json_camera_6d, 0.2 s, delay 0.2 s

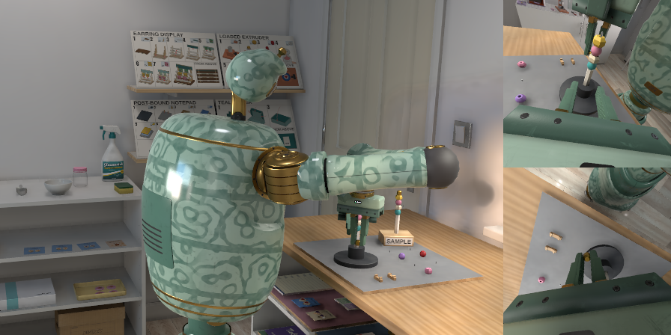R 276 188 1681, -3 98 19, -88 -12 46, 13. L 294 175 1809, -15 51 -85, -99 -7 13, 34. Base. Camera 590, 3 -98 -19
{"right": {"position": [0.276, 0.188, 1.681], "rotation": [-0.473, 0.155, -0.867, -0.880, -0.120, 0.459], "gripper": 0.013}, "left": {"position": [0.294, 0.175, 1.809], "rotation": [-0.010, -0.856, -0.516, -0.989, -0.069, 0.133], "gripper": 0.034}, "base": [0.000, 0.000, 0.000]}

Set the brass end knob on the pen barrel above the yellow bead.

{"right": {"position": [0.281, 0.135, 1.697], "rotation": [-0.193, 0.182, -0.964, -0.981, -0.070, 0.183], "gripper": 0.009}, "left": {"position": [0.294, 0.175, 1.809], "rotation": [-0.010, -0.856, -0.516, -0.989, -0.069, 0.133], "gripper": 0.034}, "base": [0.000, 0.000, 0.000]}
